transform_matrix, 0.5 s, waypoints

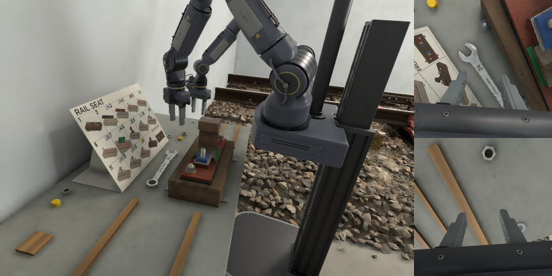R 506 -154 113, 0 1 -100, 99 -14 0, 50. L 456 164 175, -3 -5 -100, -91 40 1, 50. Base. Camera 24 951 514, 32 -85 -42, -92 -39 8
right matrix: 0.139 0.990 -0.002 0.506 0.990 -0.139 0.005 -0.154 0.005 -0.003 -1.000 0.113; gripper: 0.050
left matrix: -0.402 -0.915 -0.031 0.456 -0.913 0.404 -0.053 0.164 0.061 0.007 -0.998 0.175; gripper: 0.050
base: 0.000 0.000 0.000

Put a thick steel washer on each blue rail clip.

right matrix: 0.246 0.969 0.003 0.575 0.969 -0.246 0.001 -0.255 0.002 0.003 -1.000 0.066
left matrix: 0.029 -1.000 -0.001 0.545 -0.999 -0.029 -0.022 0.047 0.022 0.001 -1.000 0.125
